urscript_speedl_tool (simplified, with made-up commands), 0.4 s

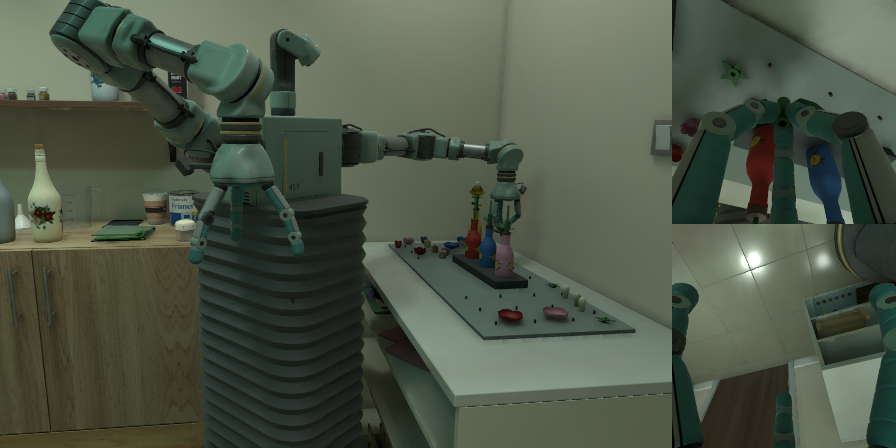R -135 171 738, 0 100 0, 65 0 76, 142, tips 0 -82 147, 71 41 147, -71 41 147. L 556 317 1659, 0 100 0, 89 0 -45, 7, tips 0 10 146, 10 -6 146, -11 -6 146. Base. Camera 451, 0 19 98, 100 -1 0

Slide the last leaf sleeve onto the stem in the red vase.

right: speedl(in_tool([0.000, 0.000, 0.000, 0.00, 0.00, 0.00]), a=5)
right: rq_move(0)
right: set_thumb([0.000, 0.000, 0.000])
right: set_index([0.000, 0.000, 0.000])
right: set_middle([0.000, 0.000, 0.000])
left: speedl(in_tool([-0.062, -0.046, -0.201, 0.00, 0.00, 0.00]), a=5)
left: rq_move(255)
left: set_thumb([0.000, 0.000, 0.000])
left: set_index([0.000, 0.000, 0.000])
left: set_middle([0.000, 0.000, 0.000])
set_base([0.000, 0.000, 0.000])
